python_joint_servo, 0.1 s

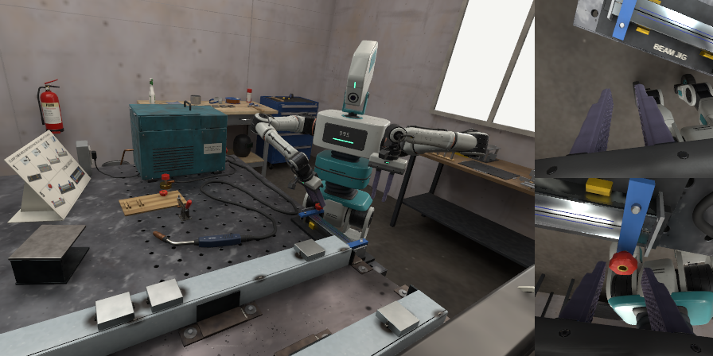R joints 96 22 -108 93 131 -73 85, 333 -7 110, -50 27 -82, -45 -89 -2, 48. L joints 124 58 -107 123 111 -92 -118, 359 241 229, 0 1 -100, -1 -100 -1, 31. Torso joints 396. Base. Camera 1529 366 719, -81 -44 -39, -51 85 10
right.servo_j([1.669, 0.387, -1.881, 1.629, 2.281, -1.267, 1.487])
right.gripper.move(0.048)
left.servo_j([2.156, 1.021, -1.860, 2.146, 1.932, -1.598, -2.063])
left.gripper.move(0.031)
torso.move(0.396)
base.move(0.000, 0.000, 0.000)

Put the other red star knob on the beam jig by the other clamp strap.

right.servo_j([1.732, 0.442, -1.870, 1.644, 2.267, -1.316, 1.363])
left.servo_j([2.155, 1.020, -1.861, 2.147, 1.932, -1.597, -2.062])
